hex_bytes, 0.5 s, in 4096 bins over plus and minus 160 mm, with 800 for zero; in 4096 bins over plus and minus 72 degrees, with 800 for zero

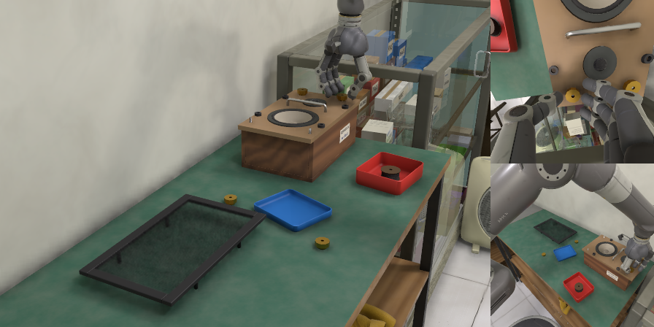R 264 527 1659, -3 100 2, -77 -4 63, 33, tips 0 -29 176, 30 27 178, 0 27 178, -30 27 178. Base. Camera 683, 0 41 91, 100 1 0

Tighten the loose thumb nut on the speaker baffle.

7F280B7FB8038331B5C6C800800800800800800800800800800800800800800800
